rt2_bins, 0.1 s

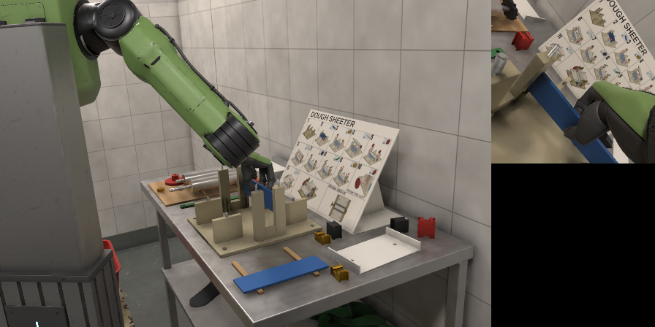R 305 -414 91, -18 -14 -97, 68 -74 -2, 2, tips 16 36 124, 21 53 125, 4 51 125, -13 48 122. Base. Camera -879 -558 533, 95 14 -28, 13 -99 -6

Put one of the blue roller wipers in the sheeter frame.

0 128 128 128 128 128 128 255 128 128 128 128 128 128 128 128 128 128 128 128 128 128 128
